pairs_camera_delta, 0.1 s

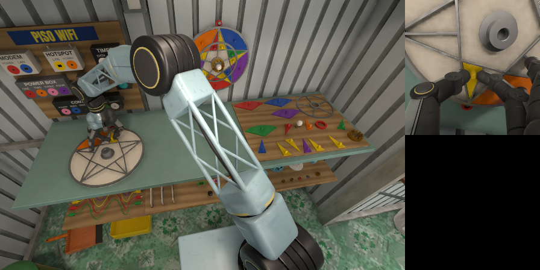R -439 10 913, -4 67 74, -89 31 -32, 10, tips 0 -16 175, 30 95 177, 0 17 178, -30 95 177. Base. Camera 723, 0 -66 -75

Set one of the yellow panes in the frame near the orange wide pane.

position x=+0 y=-1 z=-1 grip=+12 thumb thumb_x=+0 thumb_y=-9 thumb_z=+1 index index_x=+0 index_y=+10 index_z=-5 middle middle_x=+0 middle_y=+7 middle_z=+0 ring ring_x=+0 ring_y=+10 ring_z=-5
